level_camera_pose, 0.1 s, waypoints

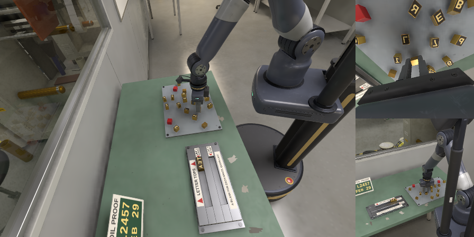R 42 560 550, 0 100 0, 15 0 99, 20. Base. Camera 594, -7 75 66, 100 10 0
R510640388500600500515500599020 B500500500

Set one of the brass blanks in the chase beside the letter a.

R510633383500600500506500600000
